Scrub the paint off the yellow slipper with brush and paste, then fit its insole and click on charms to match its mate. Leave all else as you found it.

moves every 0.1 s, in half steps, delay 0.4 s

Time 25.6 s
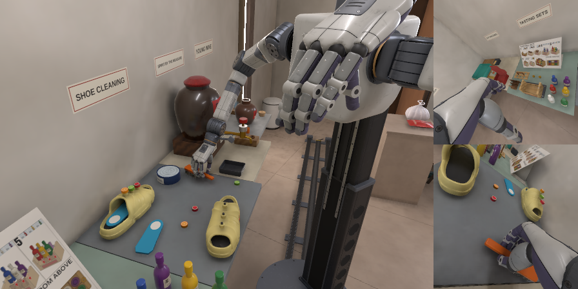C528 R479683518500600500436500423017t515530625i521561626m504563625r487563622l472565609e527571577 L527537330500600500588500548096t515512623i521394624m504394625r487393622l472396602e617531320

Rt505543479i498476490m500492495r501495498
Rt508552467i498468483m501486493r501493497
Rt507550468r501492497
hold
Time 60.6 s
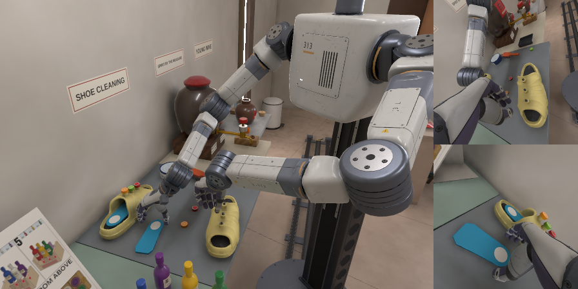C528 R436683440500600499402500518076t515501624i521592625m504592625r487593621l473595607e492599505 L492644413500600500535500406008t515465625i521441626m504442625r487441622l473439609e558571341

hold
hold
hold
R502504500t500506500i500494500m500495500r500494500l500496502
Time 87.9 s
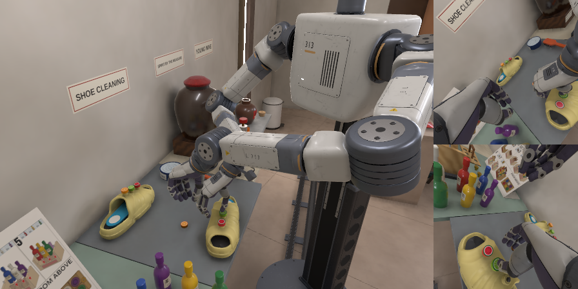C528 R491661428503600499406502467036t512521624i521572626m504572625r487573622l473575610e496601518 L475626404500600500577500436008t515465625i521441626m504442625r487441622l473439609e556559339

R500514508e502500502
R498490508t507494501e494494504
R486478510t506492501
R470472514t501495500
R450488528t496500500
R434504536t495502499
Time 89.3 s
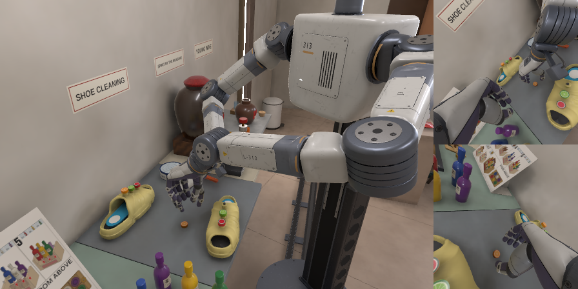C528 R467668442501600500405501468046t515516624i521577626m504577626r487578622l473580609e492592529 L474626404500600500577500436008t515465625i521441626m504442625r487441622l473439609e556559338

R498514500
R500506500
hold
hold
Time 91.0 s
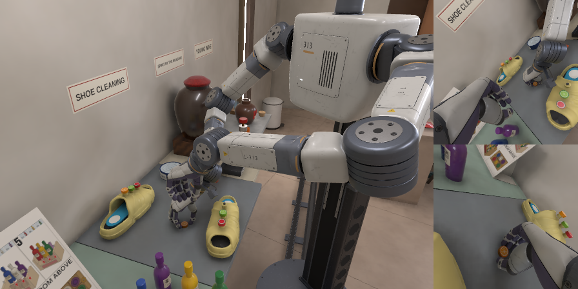C528 R463688444500600500405500468025t516525624i521565626m504565626r487567622l473568609e497599524 L475626404500600500577500436008t515465625i521441626m504442625r487441622l473439609e556559338

Rt501514497i499497498m500499499
R500502500t501513497i499495498m500497499
Ri500493498m500496498r500498500l500499500
R502490500m500495498e492494502
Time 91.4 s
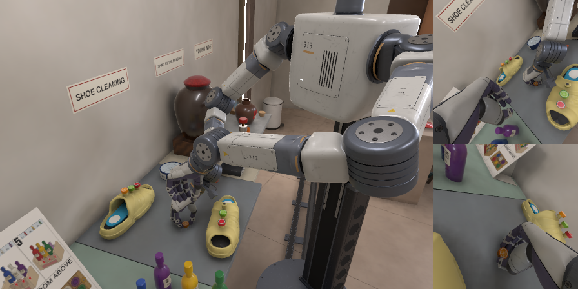C528 R463688444500600500405500468021t515525624i521560626m504561626r487558622l473560609e497599524 L475626404500600500577500436008t515465625i521441626m504442625r487441622l473439609e556559338

R508472500r500499500e488486510
R520446496
R534428496
R550414492
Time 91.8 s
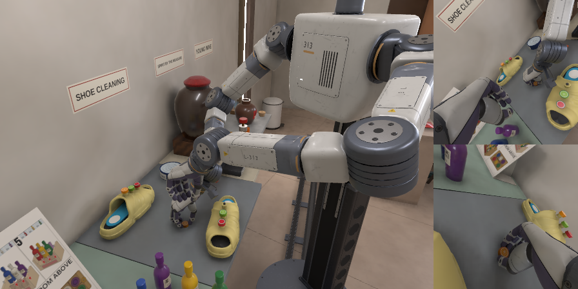C528 R463688444500600500405500468019t515528624i521561625m504562625r487556622l473558609e496599525 L475626404500600500577500436008t515465625i521441626m504442625r487441622l473439609e556559338

R562404492e492482522
R574398490e492484516
R578400490e494490508
R582408490e498500498
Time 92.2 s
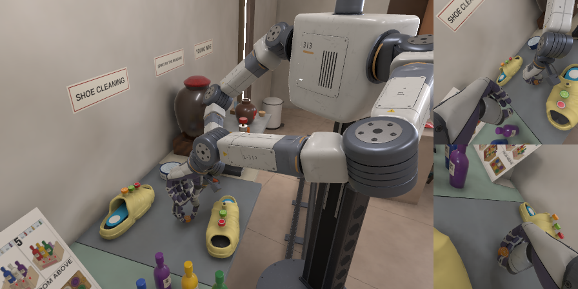C528 R468677443500600500405500468018t515528624i521561625m504562625r487555622l473557609e495595529 L475626404500600500577500436008t515465625i521441626m504442625r487441622l473439609e556559338

R582416490e502508488
R578436490e506514480
R572464490e510522476
R554492492e512522480
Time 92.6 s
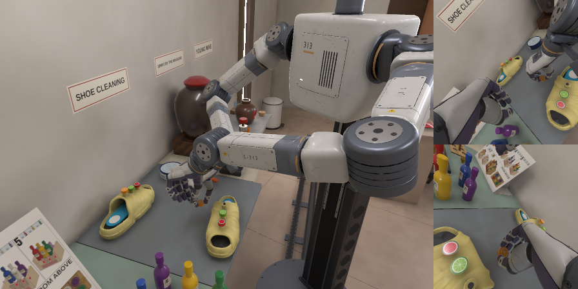C528 R482657441500600499405500468018t515528624i521561625m504562625r487555622l473557609e494593531 L475626404500600500577500436008t515465625i521441626m504442625r487441622l473439609e556559338

R530514496e512516488
R510518498
R502514500
hold
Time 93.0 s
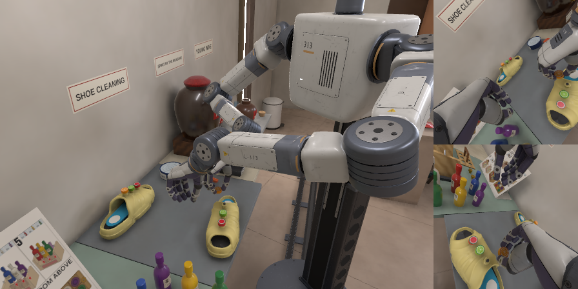C528 R496646440500600499405500468018t515528624i521561625m504562625r487555622l473557609e495596528 L475626404500600500577500436008t515465625i521441626m504442625r487441622l473439609e556559338

hold
hold
hold
R500520496
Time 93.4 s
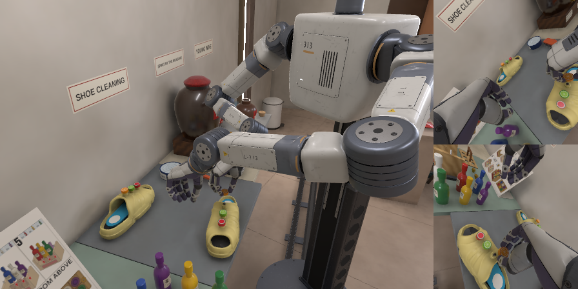C528 R500649439500600500405500468018t515528624i521561625m504562625r487555622l473557609e496598527 L475626404500600500577500436008t515465625i521441626m504442625r487441622l473439609e556559338

R500538494
R502546494
R500538498
R500530500
R500522500
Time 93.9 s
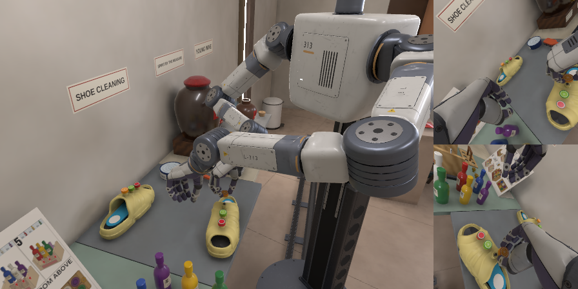C528 R500653439501600500405500468018t515528624i521561625m504562625r487555622l473557609e497599527 L475626404500600500577500436008t515465625i521441626m504442625r487441622l473439609e556559338

R500512500
R500508500
hold
hold
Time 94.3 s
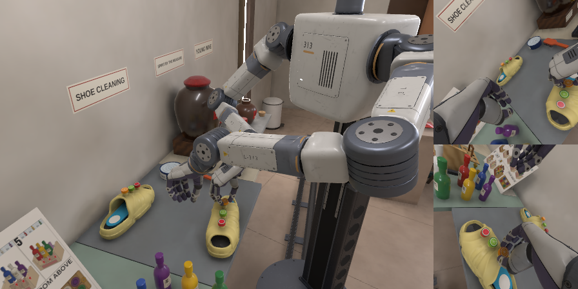C528 R500659438501600500405500468018t515528624i521561625m504562625r487555622l473557609e499601526 L475626404500600500577500436008t515465625i521441626m504442625r487441622l473439609e556559338

R500502500
hold
hold
R500500500t500505499i500497499m500497499
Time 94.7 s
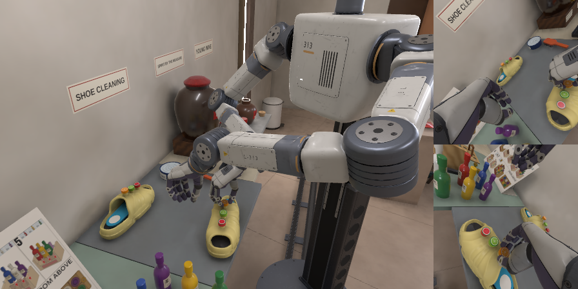C528 R500660438500600500405500468018t515528624i521560625m504562625r487555622l473557609e500601526 L475626404500600500577500436008t515465625i521441626m504442625r487441622l473439609e556559338

Rt499500500i500501500m500499500
Rt500498500i500502500m500502500r500502500l500502500
R500498500t500496500i500504500m500504500r500505500l500505500
R500490500t500492500i500512500m500510500r500513500l499514500e492494498
R498480500t500494500r501511500l500512501
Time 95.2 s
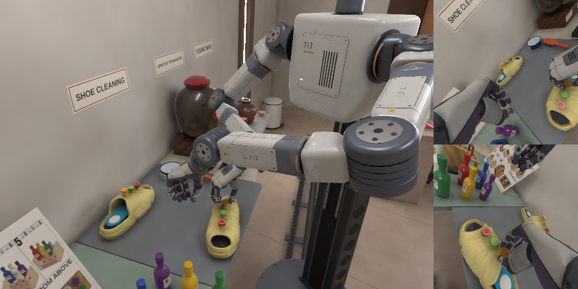C528 R500660438500600500405500468018t515528624i521560625m504562625r487555622l473557609e500601526 L475626404500600500577500436008t515465625i521441626m504442625r487441622l473439609e556559338

R490474500t500498500i500507500r500511500l500511500
R482476500m500501500r500507500
R468486498
R460498498
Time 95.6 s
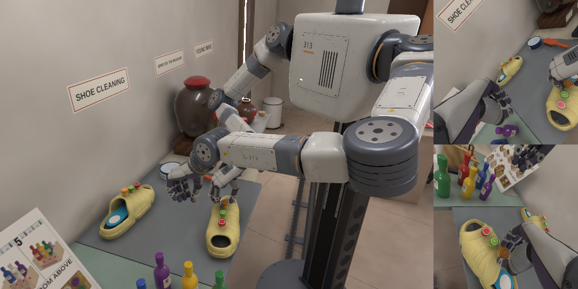C528 R500659438500600500405500468032t515521624i522568625m504570626r487564622l472567609e498600526 L475626404500600500577500436008t515465625i521441626m504442625r487441622l473439609e556559338

R470508498i499500500
R486512500
R498516500
R502520500
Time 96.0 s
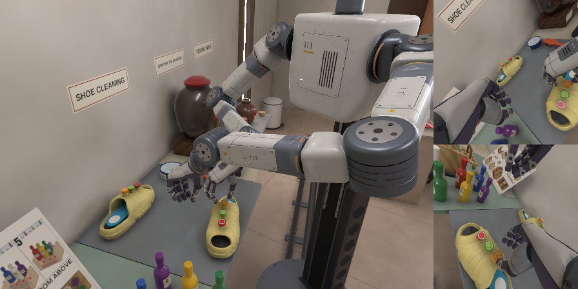C528 R495655438500600500405500468036t515521624i522572625m504573626r487573622l472574609e496598527 L475626404500600500577500436008t515465625i521441626m504442625r487441622l473439609e556559338

R502522500
R502530502
R500536502e504506498
R500540504
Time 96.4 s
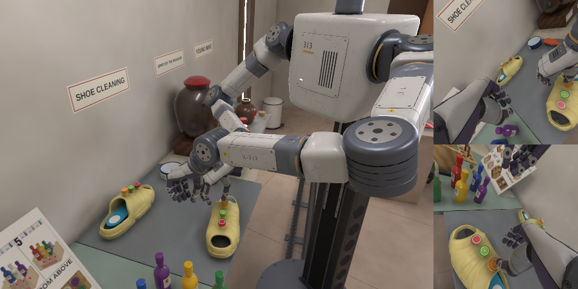C528 R492657438501600500405500468036t515521624i521572625m504572626r487573622l472574609e496598527 L475626404500600500577500436008t515465625i521441626m504442625r487441622l473439609e556559338

R498540504t504499502
hold
Rt506499503
hold
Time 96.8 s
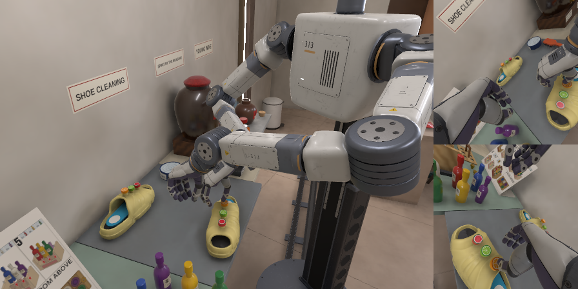C528 R493658437501600499406501467035t512522623i521572625m504572626r487573622l472574609e496598527 L475626404500600500577500436008t515465625i521441626m504442625r487441622l473439609e556559339

Rt507499502
Rt508498502
hold
R500526506t509484502i500512500m500512500r500513500l500513500 Lt500511500i500489500m500489500r500489500l500489500
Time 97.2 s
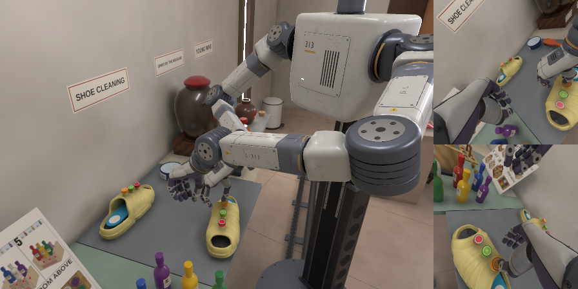C528 R493658437502600499406502467035t512522624i521572625m504572626r487573622l472574609e496598527 L475626404500600500577500436008t515465625i521441626m504442625r487441622l473439609e556559339

R500500506t510477501i500517500m500517500r500516500l500517499 Lt500521500i500479500m500479500r500479500l499484501
R502478504t509473500r500514500l500514499 Ll499482500
R506460502t507475498 Li500490499l500489499
R510438502t496498499e488486500
R522428506t493507500e486486498
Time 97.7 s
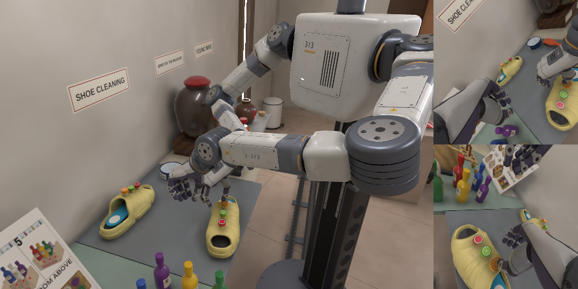C528 R492657438502600500406502467043t515520625i521579625m503579626r487580622l472582610e496597527 L475626404500600500577500436020t515470625i521435626m504436625r487435622l472433610e556560338

R538426510e490492494
R554434512t497505500
R560444514
R558456514
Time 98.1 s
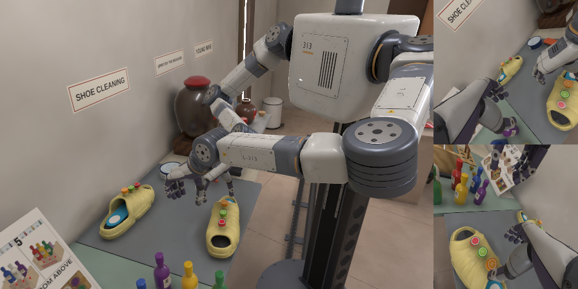C528 R493649438501600500405501468077t520497624i521589625m504589626r487589622l472592608e494596527 L475626403500600500577500436050t515485625i521421625m504421625r487420622l472419609e556559338

R546468512
R532480506
R516490504
R508496500
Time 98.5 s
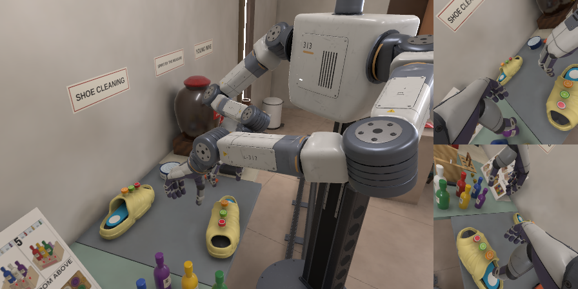C528 R503636441500600499405500468070t515504625i521589625m504589626r487589622l472592608e495597525 L474626403500600500577500436050t515486625i521421625m504421625r487420622l472419609e556559338

R502498500
hold
R500500500
hold
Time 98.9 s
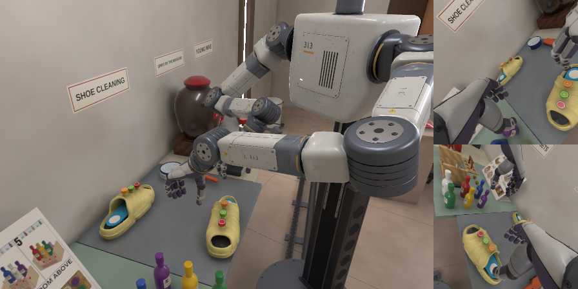C528 R509632442500600500405500468070t515504625i521589625m504589626r487589622l472592608e496599524 L475626404500600500577500436050t515486625i521421625m504421625r487420622l472419609e556559338

hold
hold
hold
hold
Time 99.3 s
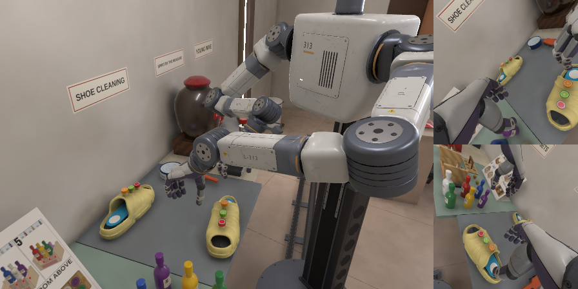C528 R510632442500600500405500468070t515504625i521589625m504589626r487589622l472592608e496599524 L475626404500600500577500436050t515486625i521421625m504421625r487420622l472419609e556559338

R498502500
hold
hold
R500500500
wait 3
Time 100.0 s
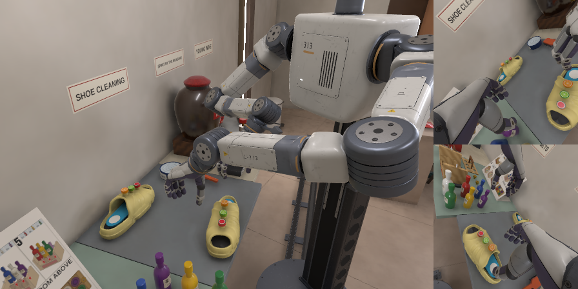C528 R509632442500600500405500468070t515504625i521589625m504589626r487589622l472592608e496599524 L475626404500600500577500436050t515486625i521421625m504421625r487420622l472419609e556559338

hold
hold
hold
hold
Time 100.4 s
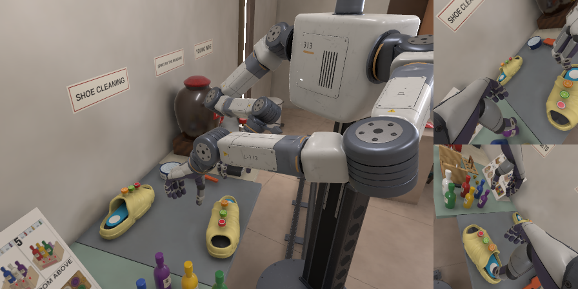C528 R509632442500600500405500468070t515504625i521589625m504589626r487589622l472592608e496599524 L475626404500600500577500436050t515486625i521421625m504421625r487420622l472419609e556559338

hold
hold
hold
hold
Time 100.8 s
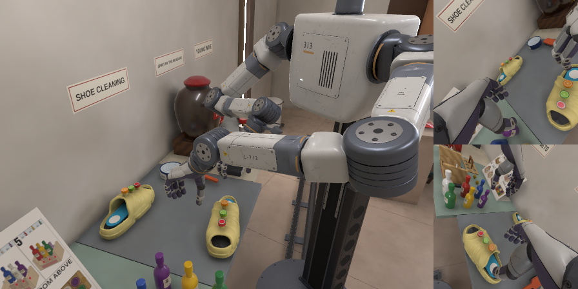C528 R509632442500600500405500468070t515504625i521589625m504589626r487589622l472592608e496599524 L475626404500600500577500436050t515486625i521421625m504421625r487420622l472419609e556559338

done
